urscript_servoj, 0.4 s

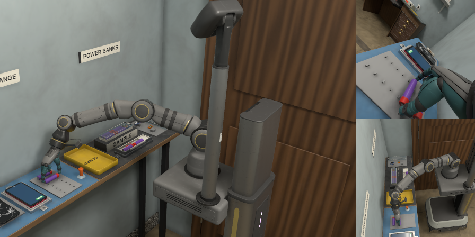R joints -21 66 22 45 16 52 -70, 528 388 27, 1 0 -100, 1 100 0, 46, tips 12 -1 105, 12 79 105, 6 37 62. Torso joints 547. Base. Camera -626 1266 953, 49 -76 -43, -83 -56 5
servoj([-0.3746, 1.1538, 0.3800, 0.7915, 0.2727, 0.9095, -1.2169])
rq_move(108)
set_thumb([0.012, -0.001, 0.105])
set_index([0.012, 0.079, 0.105])
set_middle([0.006, 0.037, 0.062])
set_torso([0.547])
set_base([0.000, 0.000, 0.0000])

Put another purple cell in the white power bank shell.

servoj([-0.3744, 1.1559, 0.3804, 0.7924, 0.2726, 0.9074, -1.2187])
rq_move(131)
set_thumb([0.013, 0.004, 0.105])
set_index([0.012, 0.078, 0.105])
set_base([0.000, 0.000, 0.0001])
